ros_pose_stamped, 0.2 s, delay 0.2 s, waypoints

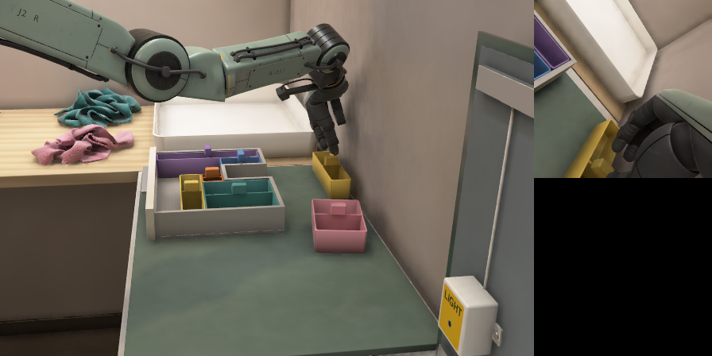R 766 423 104, 31 0 -95, 0 100 0, 24, tips 19 35 149, 30 78 150, 8 77 150, -13 49 80. Base. Camera 437 -825 528, 14 92 -37, 99 -15 1
pose: {position: {x: 0.7656, y: 0.4231, z: 0.1039}, orientation: {x: 0.000, y: 0.988, z: 0.002, w: 0.156}}
gripper: {position: 0.0238}
thumb: {thumb_x: 0.0193, thumb_y: 0.0347, thumb_z: 0.1487}
index: {index_x: 0.0302, index_y: 0.0778, index_z: 0.1499}
middle: {middle_x: 0.0081, middle_y: 0.0774, middle_z: 0.1496}
ring: {ring_x: -0.0133, ring_y: 0.0486, ring_z: 0.0795}
base: {forward: 0.0000, left: 0.0000, turn_left: 0.000}

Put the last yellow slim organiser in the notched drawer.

pose: {position: {x: 0.7656, y: 0.4227, z: 0.0855}, orientation: {x: 0.000, y: 0.988, z: 0.002, w: 0.157}}
gripper: {position: 0.0174}
thumb: {thumb_x: 0.0198, thumb_y: 0.0408, thumb_z: 0.1477}
index: {index_x: 0.0303, index_y: 0.0756, index_z: 0.1494}
middle: {middle_x: 0.0081, middle_y: 0.0753, middle_z: 0.1491}
ring: {ring_x: -0.0134, ring_y: 0.0489, ring_z: 0.0782}
base: {forward: 0.0004, left: 0.0000, turn_left: 0.001}
